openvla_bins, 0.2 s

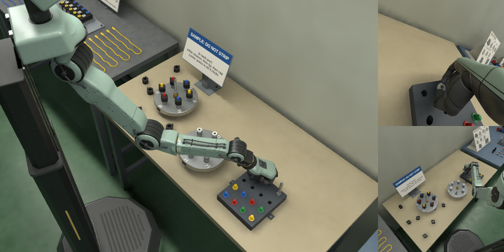R 311 232 1688, 2 65 76, 100 1 -4, 7, tips 23 37 128, 24 74 130, 8 52 83, -13 48 74. Base. Camera 2328, 0 -66 -75

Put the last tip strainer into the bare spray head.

126 113 113 128 128 128 11 128 126 129 128 130 129 128 128 126 128 129 127 128 128 128
